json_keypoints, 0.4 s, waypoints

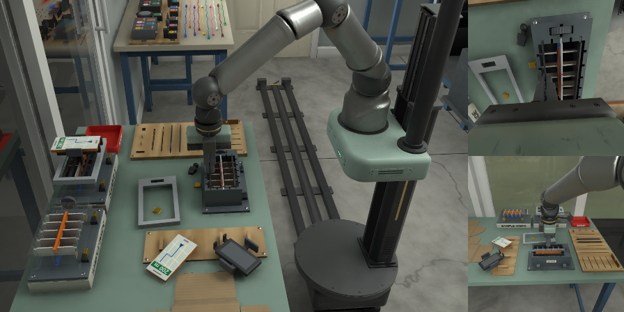R 553 288 927, 0 0 -100, -100 0 0, 2. Base. Camera 571 1276 1674, -7 -81 -58, -100 8 1
{"arm": {"points": [553.3, 287.5, 1047.5, 564.2, 287.7, 927.5, 542.3, 287.7, 927.5]}, "base": [0.0, 0.0, 0.000]}

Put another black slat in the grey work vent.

{"arm": {"points": [553.4, 287.6, 1045.3, 571.7, 287.7, 925.2, 534.8, 287.7, 925.3]}, "base": [0.0, 0.4, 0.000]}
